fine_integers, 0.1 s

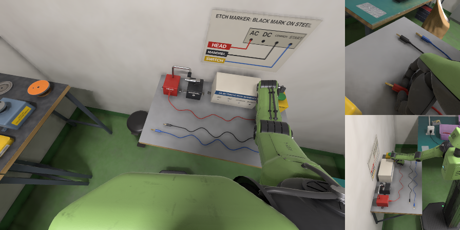R 477 -481 -2, 18 -20 -96, -98 -6 -18, 1, tips 18 34 106, 20 56 108, 6 44 69, -10 41 61. Base. Camera 115 3 672, 49 2 -87, 4 -100 0
47739,-48080,-210,22348,-21405,4293,67,1795,3432,10615,2011,5620,10785,649,4378,6930,-999,4065,6124,0,0,0

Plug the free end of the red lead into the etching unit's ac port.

47847,-48152,-327,22355,-21402,4291,59,1869,4297,10205,2072,4801,10338,649,4376,6734,-1000,4062,5961,-3,0,-1
